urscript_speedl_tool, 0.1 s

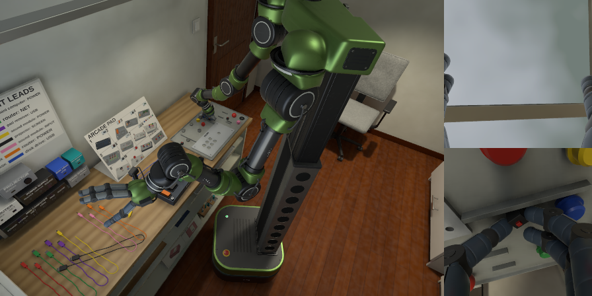R -6 1160 1411, 11 91 41, -80 -16 58, 11, tips 0 -14 146, 12 15 147, -12 12 146. L -279 619 354, -88 12 -45, 11 99 5, 126, tips 0 75 145, 12 -74 147, -12 -74 147. Base. Camera 1184, 5 72 70, 100 -7 0

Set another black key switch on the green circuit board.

speedl(in_tool([0.001, 0.000, -0.008, 0.00, 0.00, 0.00]), a=5) # right
rq_move(255) # right
set_thumb([0.000, 0.000, 0.000]) # right
set_index([0.000, 0.000, 0.000]) # right
set_middle([0.000, 0.000, 0.000]) # right
speedl(in_tool([0.000, 0.000, 0.000, 0.00, 0.00, 0.00]), a=5) # left
rq_move(0) # left
set_thumb([0.000, 0.000, 0.000]) # left
set_index([0.000, 0.000, 0.000]) # left
set_middle([0.000, 0.000, 0.000]) # left
set_base([0.000, 0.000, 0.00])
